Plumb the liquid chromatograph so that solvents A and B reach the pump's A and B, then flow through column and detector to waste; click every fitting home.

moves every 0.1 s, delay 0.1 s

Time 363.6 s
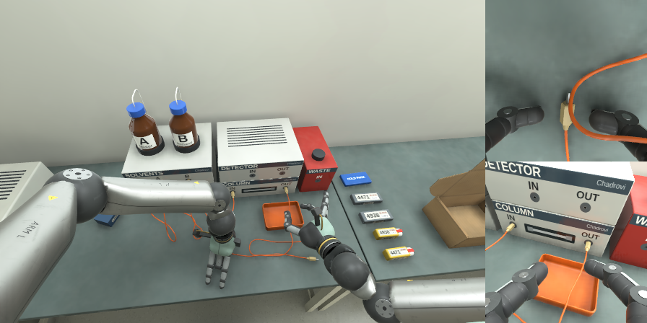C549 R542660336470542586591486538036t500472645i523602629m500526646r477600632e629596265 L483699320500600500526500597040t500530629i523397629m500472631r477398629e423589303

hold
L499499499
Rr500501499 Lt500498500m500502500
L499501499t500494500m500505500
L499502499
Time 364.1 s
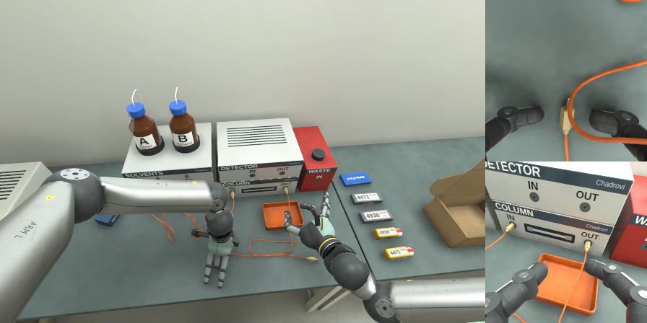C549 R542660336470542586591486538036t500472645i523602629m500526646r477603629e629596265 L483699320500600500526500597040t500530629i523397629m500472631r477398629e423589303

L499502499m500505500
L500502499t500497500m500505500
Lt500498500m500505500
L499501499t500497500m500505500
Lt500497500m500505500
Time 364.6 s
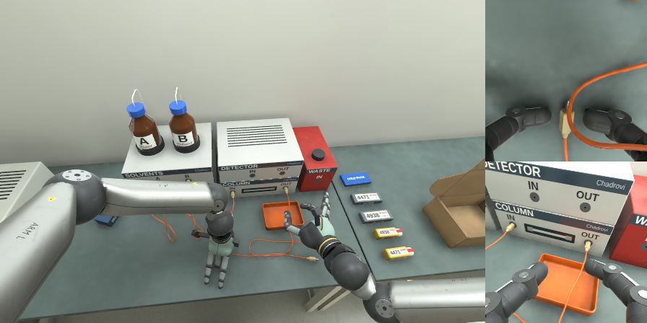C549 R542660336470542586591486538036t500472645i523602629m500526646r477602629e629596265 L483701320500600500526500597027t500524629i523397629m500480631r477398629e424589303

Lt500496500m500505500
Lt500496500m500505500
L499500498t500496500m500505500
Lt500496500m500505500
Lt500496500m500505500
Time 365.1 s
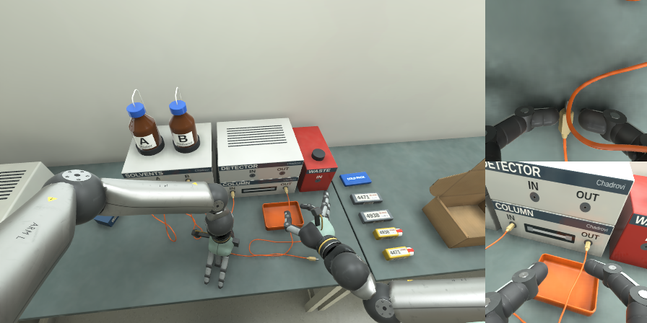C549 R542660336470542586591486538036t500472645i523602629m500526646r477602629e629596265 L483701320500600501526499597015t500520629i523397629m500487630r477398629e423589303

Lt500496500m500505500
Lt500499500m500502500
Lt500498499i500501501m500503499r500501501
L499500499t500496498i500505504m500506497r500504504
L499498499i500506505r500506505
L499494499i500506505r500506505
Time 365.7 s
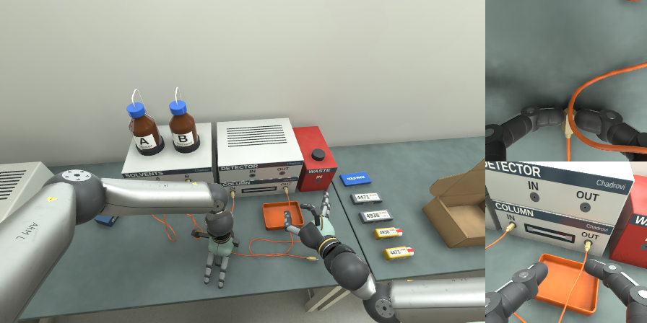C549 R542660336470542586591486538036t500472645i523602629m500526646r477602629e629596265 L483701320500600500526500597008t500517629i523400631m500491630r477399631e423589303

L499490499i500506505r500505504
L499486500t500496499i500506505m500505498r500506504
L500484500i500507505m500506497r500507505
L499484500t500495498i500506504m500507496r500507504
L499490499t500495498i500505503m500509496r500507504
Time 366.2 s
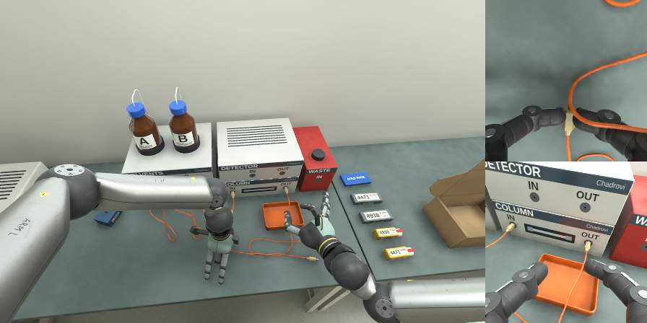C549 R542660336470542586591486538036t500472645i523602629m500526646r477602629e629596265 L483694320500600501526500597005t500515629i523409638m500492630r477408638e422587304

Li500505503m500509495r500507504
Li500506503r500507504
Lt500494497i500506503r500507504
L500498499i500505503r500506503
L502492499500501499500i500506503r500505502
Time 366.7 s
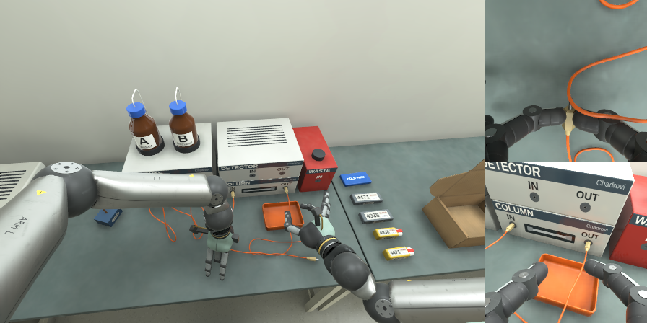C549 R542660336470542586591486538036t500472645i523602629m500526646r477602629e629596265 L483693320500600500526500597005t500515629i523417642m500492631r477418643e421585304

L506484500502502497500
L510474502504505494500
R497498498 L512467503506507492500
R491497495499499502500 L510468505511510487500
R482495492497497504500 L507473507515512482500
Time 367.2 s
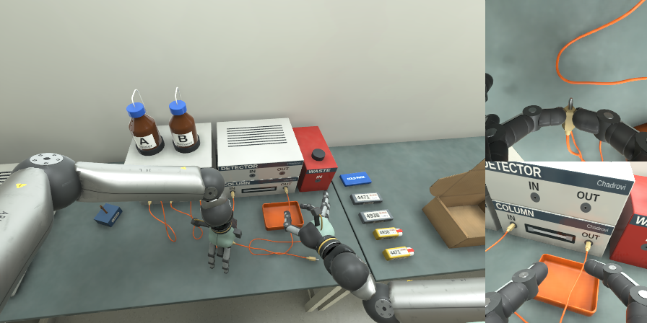C549 R541660335470542586591486538036t500472645i523602629m500526646r477602629e629596265 L489681322510599508534489594005t500515629i523422645m500492631r477423645e416581305

R469491487495495507500 L501478509519514479500e443497474
R457488482494493511500e494503509 L499481511522515478500e440502465
R450488479493492513500e492505511 L499483511524514478500e446510460
R448487479492491513500e490508511 L499484512526512479500e455514457
R450488481492491513500e487510511 L499484512528511479500
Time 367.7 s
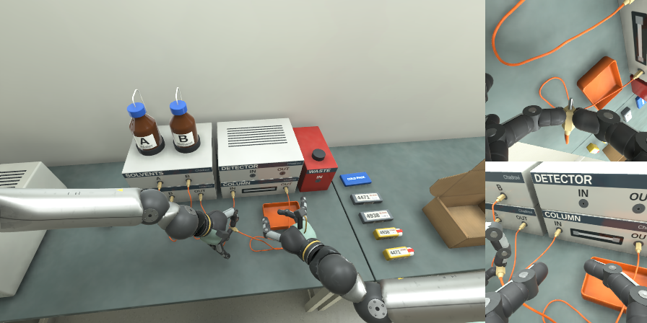C549 R521655327453543577587507549036t500472645i523602629m500526646r477602629e627598268 L491669328550579535543442570005t500515629i523422645m500492631r477423645e389580291

R453490485494492512500e485511513 L500484513529511480500
R461496495496494509500e483511515 L499485513529509482500
R471503504497497505500 L499486512527506483500
R481505509 L499490508521504487500
R489504508500499501500 L500494504514502492500
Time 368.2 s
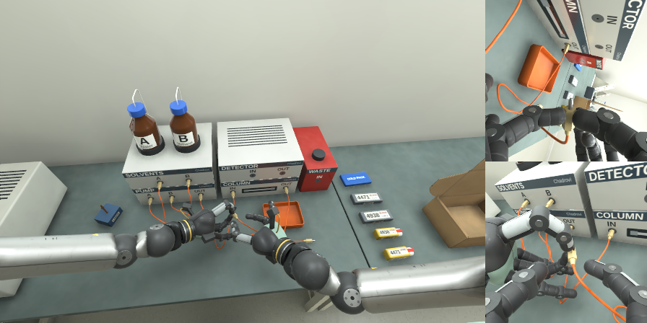C549 R499653324439541568579526556036t500472645i523602629m500526646r477602629e618604275 L491660336576535554526407525005t500515629i523422645m500492631r477423645e379590275

L501497501508501496500
R500500500
hold
hold
hold
hold
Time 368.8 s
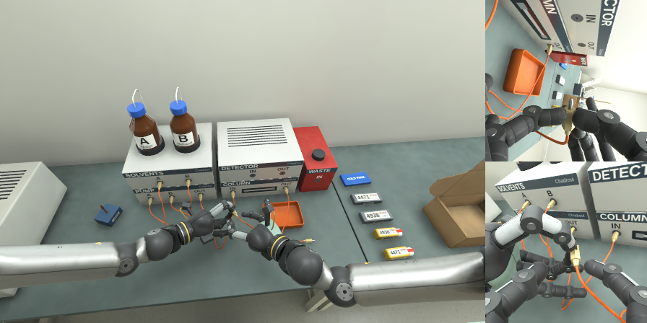C549 R497654326438541567579526556036t500472645i523602629m500526646r477602629e616606276 L491659337578526556522403515005t500515629i523422645m500492631r477423645e380594273

hold
L501500499
R501500499
hold
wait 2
R500502504501500498500t500504500m500497500
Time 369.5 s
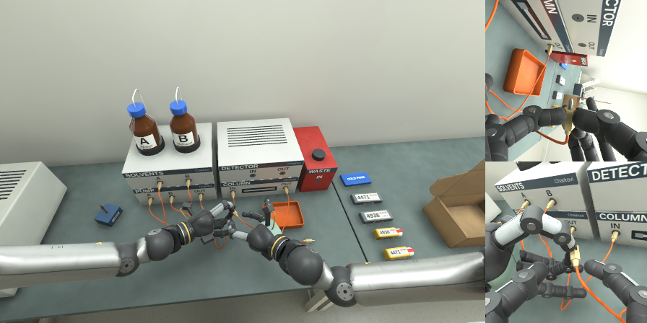C549 R498654326438541567579526556036t500472645i523602629m500526646r477602629e616605276 L492659337578526556522403515005t500515629i523422645m500492631r477423645e380594273

R500505509501500495500t500505500m500495500
R497506511501500496500t500505500
R495506511501500497500t500505500m500495500
R495505508t500505500m500495500
R496502505t500505500
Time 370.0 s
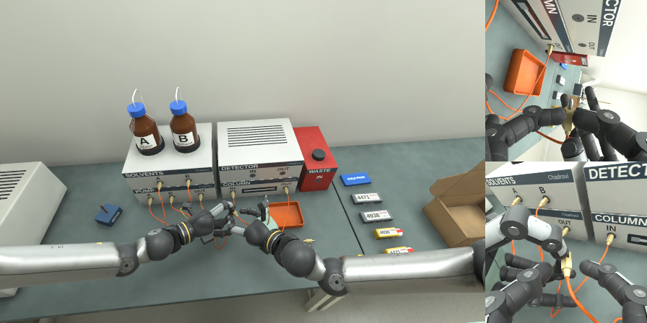C549 R496657331441543568580520557025t500478645i523602629m500520646r477602629e614606279 L492659337578526556522404515005t500515629i523422645m500492631r477423645e380594273

Rt500505500m500495500
Rt500505500m500495500
R500500499t500505500
Rt500505500m500495500
Rt500505500m500495500
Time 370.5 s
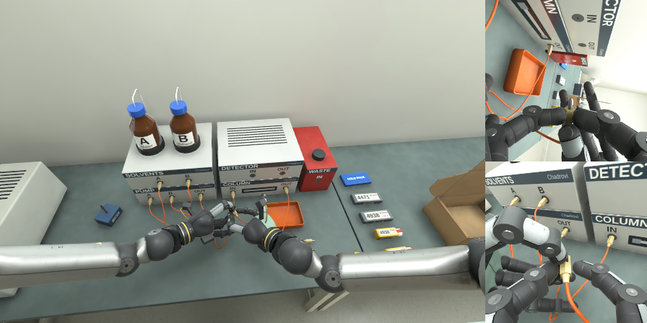C549 R495658332441543568580520557012t500484645i523602629m500513646r477602629e613607280 L492659337578526556522404515005t500515629i523422645m500492631r477423645e380594273

Rt500506500m500495500
Rt500506500m500500499
Rt500515493i500498502m500479489r500498502
Rt500528483i500495504m500460472r500494505
Rt500537473i500494505m500449455
Rt500535474i500494505m500450457r500494505
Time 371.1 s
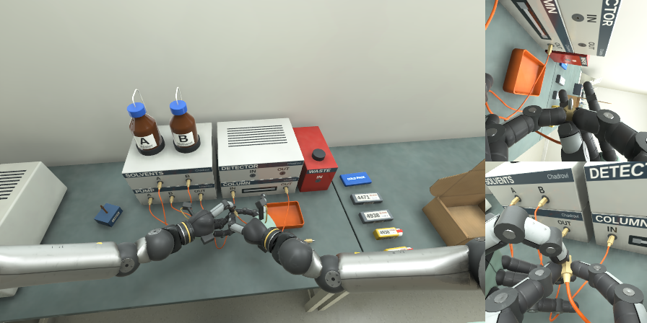C549 R495658332441543568580520557005t500488645i523600631m500511646r477599632e613607280 L492659337578526556522404515005t500515629i523422645m500492631r477423645e380594273

Rt500535475i500494505m500450457r500494505
Ri500493505r500494505 Lt500496498m500507496
Ri500493504r500493505 L499500500t500498499m500502499
R500499500i500493504 L498500501t500501500m500499500
Ri500493504
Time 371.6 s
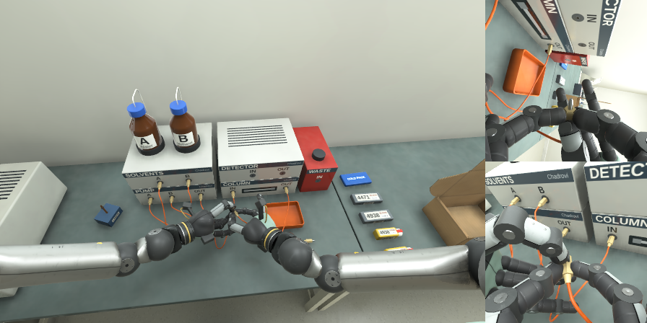C549 R495658333441543568580520557004t500489644i523591638m500511646r477592638e613607280 L492659337578526556522404515005t500515629i523422645m500492631r477423645e380594273

Ri500493504r500498501 Lt500501500m500499500
Ri500493504r500498501 L500499499t500501500m500498500
Ri500493503r500497502 L500499498t500503500i500498499m500496500r500498499
Ri500495503r500496502 L497498496t500507500i500491495m500491500r500491495
R500499500500501500500 L492496493t500512501i500486492m500489500r500486493
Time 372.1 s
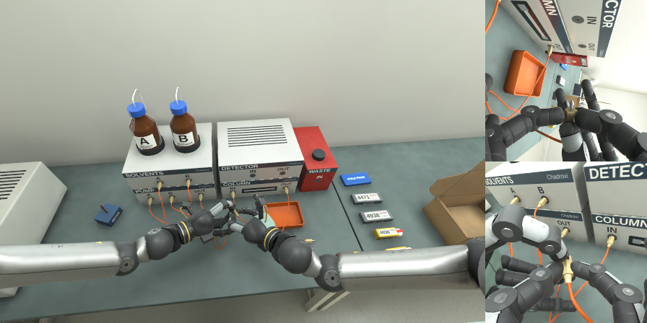C549 R495658333441543568580520557004t500490644i523581643m500511646r477587641e613607280 L491659337578526556522404515010t500517629i523422645m500490631r477422645e380594273

R503500504500503498500 L483494489499500501500t500512500i500486492m500487500r500482489
R507501509500507496500m500450456r500498501e494503505 L475493486498500503500t500511500i500487491m500488500r500485491
R512501518500514494500r500497501e487509505 L466493485495500507500t500506499i500489492r500489492
R517502526501519493500e479515504 L460494487492500512500t500502500i500491493r500493495
R520503530503522492500e470521504 L454494489489501516500t500499500r500496497
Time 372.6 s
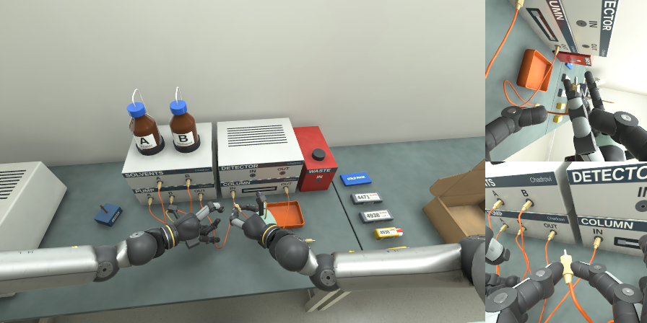C549 R500659339455547576589515544004t500490644i523578645m500511646r477582644e607610281 L478656331576536555529407521040t500531629i523402633m500473631r477400632e368582264

R521504531504523492500t500534476r500497501e463524505 L453495490487501518500
R520506531505522493500e460522506 L453496491487500519500t500499500
R516508530506518494500e463517506 L456497491488500518500
R511509527505512496500e474510505 L467497493490500513500
R506510523503507498500e484505505 L479497496493500509500
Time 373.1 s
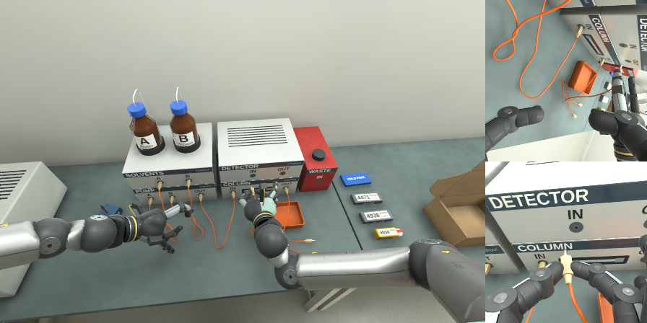C549 R510662355488544589599502512004t500490644i523578645m500511646r477578645e593619284 L456655326561566544554425538040t500530629i523398629m500472631r477398630e361567256

R502508517 L491498498
R500505510 L499499499499501502500
R501502505
R501500501
hold
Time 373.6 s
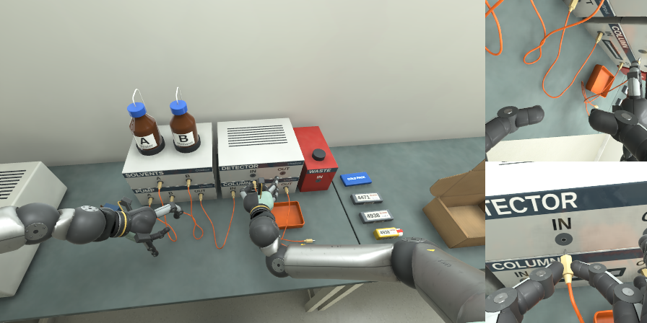C549 R511666363495542590600499506004t500490644i523578645m500511646r477578645e588620285 L450655325555573539560432542040t500530629i523398629m500472631r477398629e360563254

hold
hold
hold
L502499500
hold
hold
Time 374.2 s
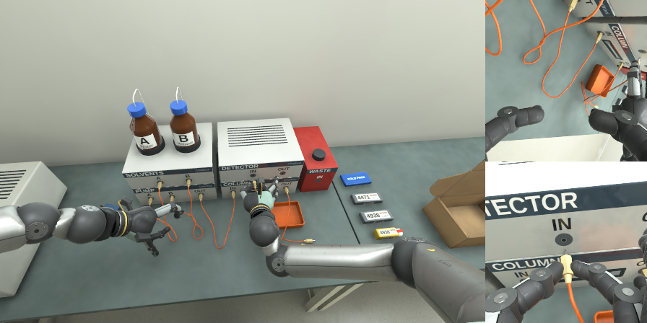C549 R511666363495542590600500506004t500490644i523578645m500511646r477578645e588620285 L450655325556573539560432542040t500530629i523398629m500472631r477398629e360563255

hold
R500499502
R500499505501501501500
R499500507502501501500
R499501507502501500500
R500499506
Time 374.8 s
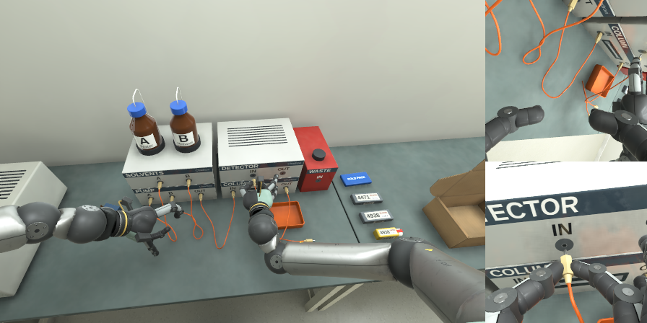C549 R510666366495541591600500505004t500490644i523578645m500511646r477578645e587620285 L450655325555573539560432542040t500530629i523398629m500472631r477398629e360563255

R500498506
R500499506
R500498506
R500497508
R500497510e500496506
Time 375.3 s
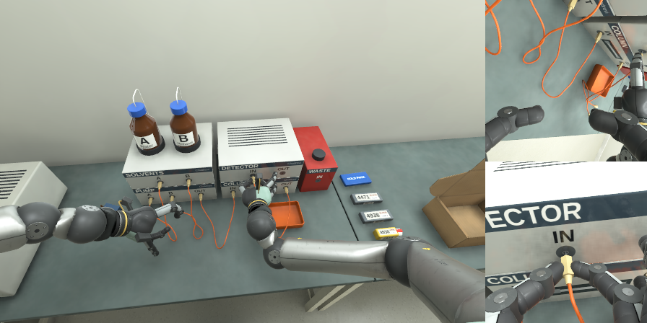C549 R510666370496540591600500505004t500490644i523578645m500511645r477578645e585621286 L450655325555573540560432542040t500530629i523398629m500472631r477398629e360563255

hold
R501497507
hold
hold
R501498504
R501499501
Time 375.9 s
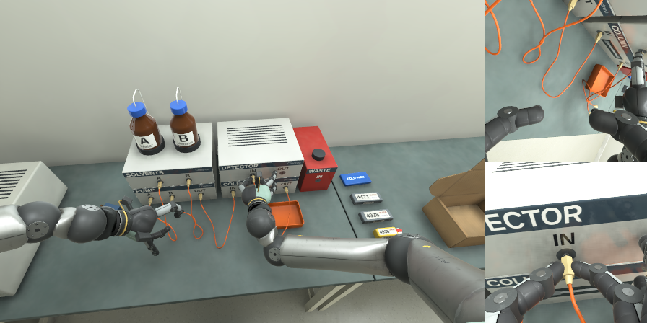C549 R509666370496541591600500505003t500490643i523578645m500511645r477578645e586620288 L450655326555573540560432542040t500530629i523398629m500472631r477398629e360563256

R500499501
R500499501
hold
hold
R500498501t500518491m500469483
R500498500t500501500m500499500
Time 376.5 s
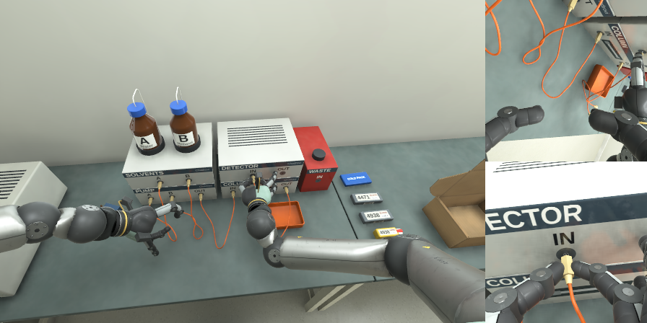C549 R510666369496540591600500505005t500489644i523578645m500512646r477578645e585620287 L450655325555573539560432542040t500530629i523398629m500472631r477398629e360563255

Rt500499500m500500501
hold
Rt500499499m500499499
R502499498m500499499
R504500490t500497500m500501499
R505500483t500497500m500502499
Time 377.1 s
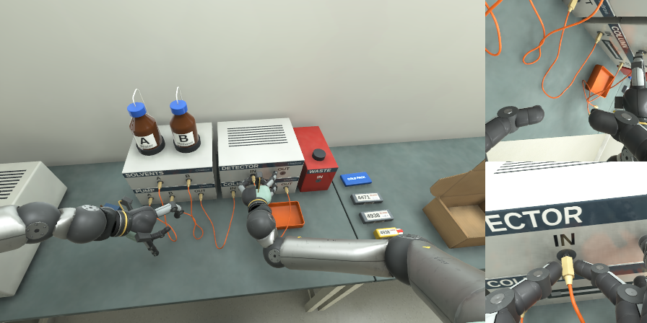C549 R510666369496540592600500505009t500487644i523578645m500514647r477578645e586620286 L450655325555573539560432542040t500530629i523398629m500472631r477398629e360563255

R504500486t500497500
R502499494i500507496m500501500r500507497
Rt500498501i500514492r500515492
Rt500498501i500514492m500501501r500516490
Rt500499501i500519487m500500501r500518487
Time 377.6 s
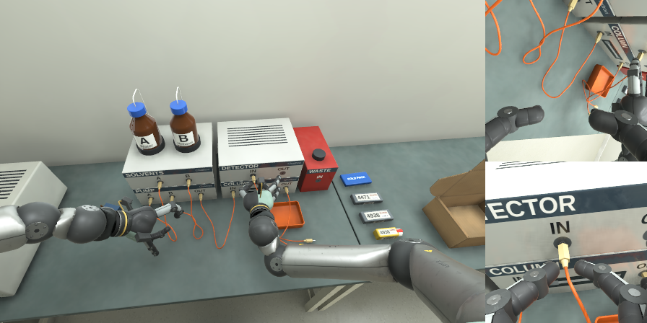C549 R511666365496540591600500505015t500484644i523587641m500516646r477588640e587621285 L450655325555573539560432542040t500530629i523398629m500472631r477398629e360563255

Rt500504500m500496500
R501499500t500504500m500495500
Rt500504500m500494500
Rt500504500m500495500
Rt500504500m500495500
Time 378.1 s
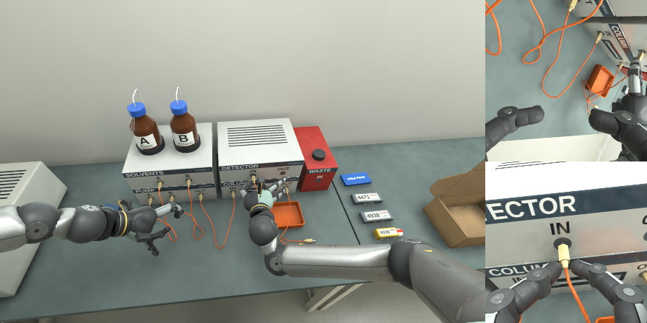C549 R511666365496540591600500505007t500487645i523602630m500512647r477602629e587621285 L450655325555573539560432542040t500530629i523398629m500472631r477398629e360563255

Rt500504500m500495500
Rt500499500m500495500
Rt500508497i500499501m500487494r500498502
Rt500517492i500496503m500474485r500496504
Rt500524487i500493506m500466477r500494505
Ri500493505m500467478r500494505
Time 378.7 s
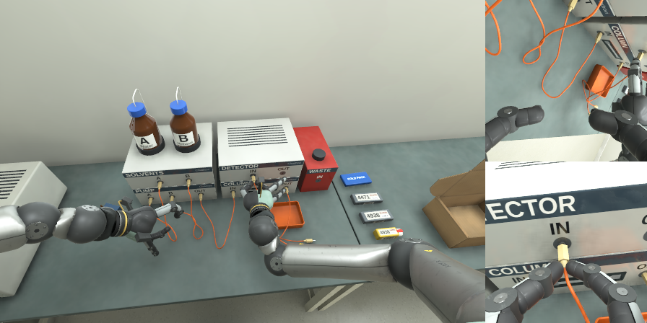C549 R511666365496540591600500505000t500489645i523600632m500507647r477600631e587621285 L450655325555573539560432542040t500530629i523398629m500472631r477398629e360563255

R500498499i500494505r500494505
R500498502t500522488i500494505r500493505
R500498504i500493504
R500498507i500495503r500494504e500496505
R500497510i500496503r500494504
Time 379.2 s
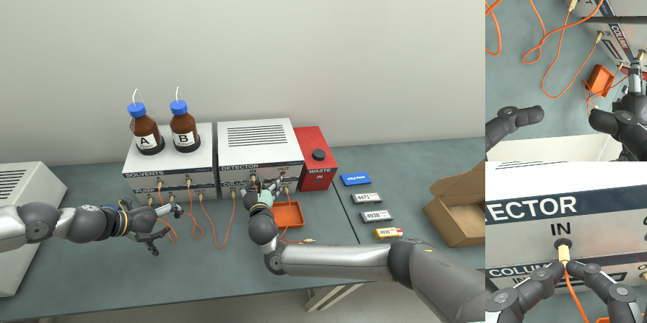C549 R511666366496540591600500505000t500490644i523591639m500507646r477591638e587621285 L450655325555573539560432542040t500530629i523398629m500472631r477398629e360563255

R501496512i500493504r500494504
R501496514i500495503m500467479
R501496516i500499501r500498501
R500497516i500499500
R501495517
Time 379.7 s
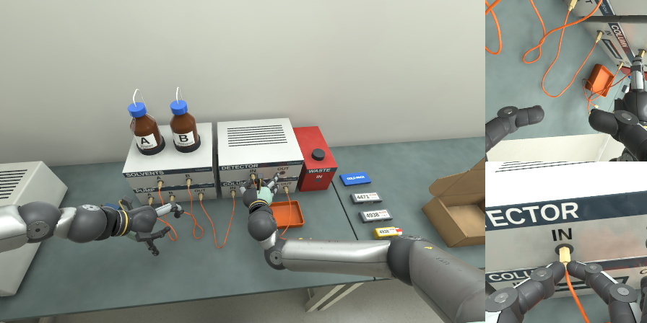C549 R510665368495541591600500505000t500491644i523584643m500508646r477584643e586620287 L450655326555573540560432542040t500530629i523398629m500472631r477398629e360563256

R501495520i500501499r500499500
Ri500498501
R501495518i500497501r500498501
R501497512i500497502r500497501
R502498505i500497501r500497502e500498502
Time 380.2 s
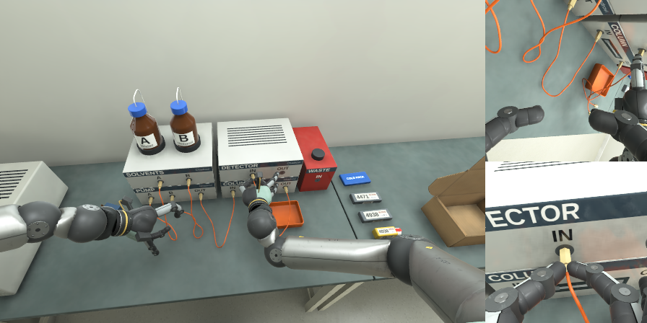C549 R510666370496542591600500505000t500491643i523582643m500508645r477583643e586620288 L450655326555573540560432542040t500530629i523398629m500472631r477398629e360563257

R502499501
R502500498i500499500r500497501
R501500498i500498501r500499500
hold
R501499499r500499500
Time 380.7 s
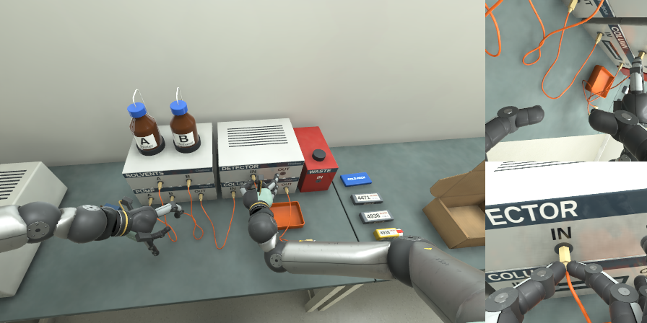C549 R511666367496540591600500505000t500491644i523579645m500508646r477578645e587620286 L450655325555573539560432542040t500530629i523398629m500472631r477398629e360563255

R501499499
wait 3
R502499498
hold
hold
R501499497t500521489m500468480
Rt500512493i500507497m500479487r500507497
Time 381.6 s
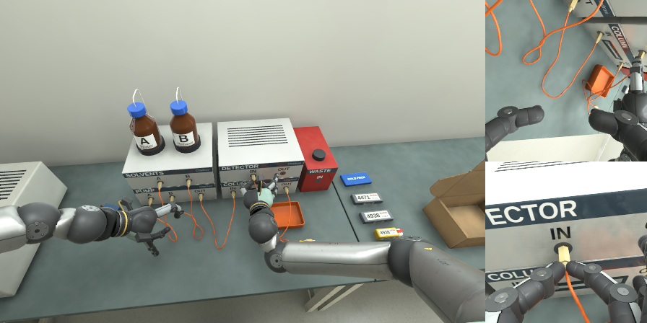C549 R511666367496540591600500505000t500490644i523578645m500507646r477577645e587620285 L450655325555573539560432542040t500530629i523398629m500472631r477398629e360563255

R501499496t500496499i500517490m500501497r500514492
R501498496t500484501i500517489m500517500r500519489
R502496492t500482501i500514491m500520501r500514491
R502491488t500484501i500512491m500519502r500512491
R503485482t500492500m500509500r500508493
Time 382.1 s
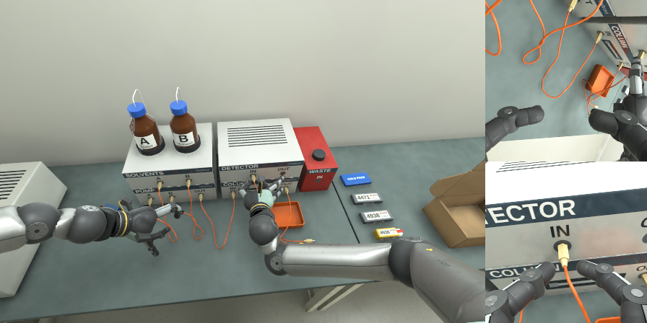C549 R511665364496540591600500505027t500477645i523597634m500521646r477596635e587620285 L450655325555573539560432542040t500530629i523398629m500472631r477398629e360563255

R505481477t500497500m500502500r500506495
R512484472500497499500i500502498e515505482
R521488469500494497500e531504469
R535494468500490495500e552491463
R547501468500486494500i500502498e570470468
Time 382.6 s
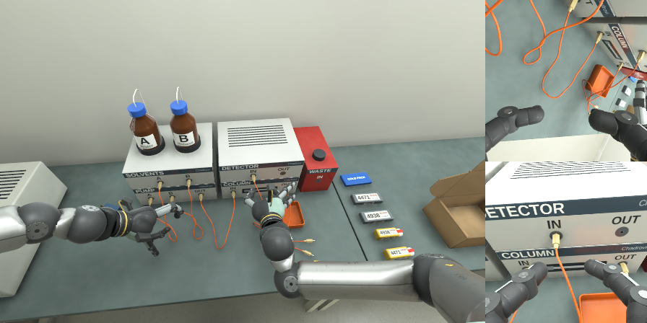C549 R518657351491541591599497512036t500472645i523601631m500526647r477603629e595622277 L450655325556573539560432542040t500530629i523398629m500472631r477398629e360563255

R551506470501484494500e572453476
R549507471501484494500e562446479
R536505478501488495500
R524504485501492497500
R511502492500496499500
